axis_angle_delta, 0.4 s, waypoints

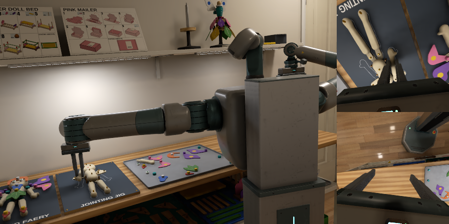R 419 -404 1112, 0 0 -100, 0 100 0, 128. L 447 738 840, 0 0 -100, 0 100 0, 16. Base. Camera -920 519 1356, 97 -18 -18, -19 -98 -8

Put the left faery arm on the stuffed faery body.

right position: 0.0 0.0 0.0; rotation: 0.62 -0.76 0.18 0.1
left position: 0.0 0.0 -2.1; rotation: 0.84 0.02 -0.55 0.1; gripper: 1.6
base: 0.0 0.0 0.0
